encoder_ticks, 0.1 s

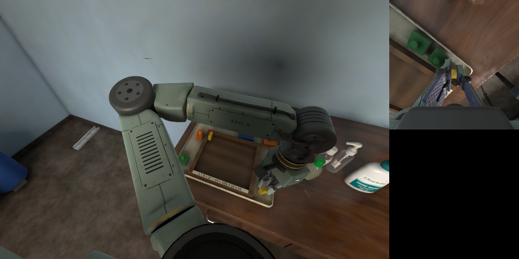R joints -51 101 78 139 -106 -89 -36, 511 -108 40, 0 0 -100, -81 -59 0, 11. Torso joints 567. Base. Camera 231 27 517, 65 23 -73, 34 -94 0
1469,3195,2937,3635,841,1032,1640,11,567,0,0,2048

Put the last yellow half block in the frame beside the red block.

1463,3207,2912,3626,815,1022,1655,8,567,0,0,2048
